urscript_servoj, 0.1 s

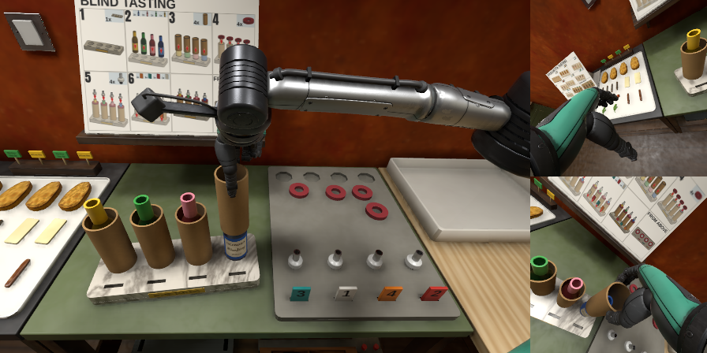R joints 101 48 -87 121 60 -92 87, 480 -119 248, 0 2 -100, 97 -26 0, 51, tips 15 13 125, 24 79 125, 7 79 125, -10 43 55, -22 42 51. L joints 79 99 -66 126 78 -62 32, 431 369 241, 0 0 -100, -100 0 0, 96, tips 15 12 123, 21 -106 124, 4 -106 125, -13 -107 122, -28 -104 102. Torso joints 271. Base. Head -22 33. Camera 125 -32 538, 72 -31 -62, -37 -93 4
servoj([1.7636, 0.8294, -1.5104, 2.1110, 1.0530, -1.6052, 1.5178]) # right
rq_move(119) # right
set_thumb([0.015, 0.013, 0.125]) # right
set_index([0.024, 0.079, 0.125]) # right
set_middle([0.007, 0.079, 0.125]) # right
set_ring([-0.010, 0.043, 0.055]) # right
set_little([-0.022, 0.042, 0.051]) # right
servoj([1.3743, 1.7217, -1.1519, 2.2035, 1.3539, -1.0860, 0.5646]) # left
rq_move(0) # left
set_thumb([0.015, 0.012, 0.123]) # left
set_index([0.021, -0.106, 0.124]) # left
set_middle([0.004, -0.106, 0.125]) # left
set_ring([-0.013, -0.107, 0.122]) # left
set_little([-0.028, -0.104, 0.102]) # left
set_torso([0.271])
set_base([0.000, 0.000, 0.0000])
set_head([-0.3764, 0.5801])

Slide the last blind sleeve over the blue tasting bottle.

servoj([1.6970, 0.8396, -1.5708, 2.1282, 0.9573, -1.5470, 1.5608]) # right
rq_move(159) # right
set_thumb([0.016, 0.034, 0.122]) # right
set_index([0.023, 0.068, 0.124]) # right
set_middle([0.006, 0.068, 0.123]) # right
set_ring([-0.010, 0.043, 0.056]) # right
set_little([-0.021, 0.041, 0.052]) # right
set_head([-0.3736, 0.5777])
